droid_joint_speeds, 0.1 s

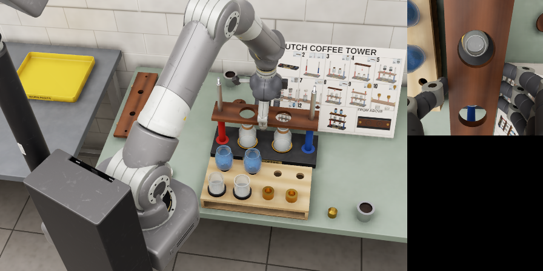R joints 5 44 6 97 -16 44 -30, 641 -1 171, 2 1 -100, 93 38 2, 74, tips 0 -51 176, 30 47 178, 0 47 178, -30 47 178. Torso joints 833. Base. Camera -469 -607 1451, 53 42 -74, 55 -83 -7

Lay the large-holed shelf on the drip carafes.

[-0.01, 0.02, 0.00, -0.01, 0.00, 0.00, 0.00, 0.61, 0.000, 0.000, 0.000, 0.000, 0.000, 0.000, 0.000, 0.000, 0.000, 0.000, 0.000, 0.000, -0.001, 0.000, 0.000, 0.00]
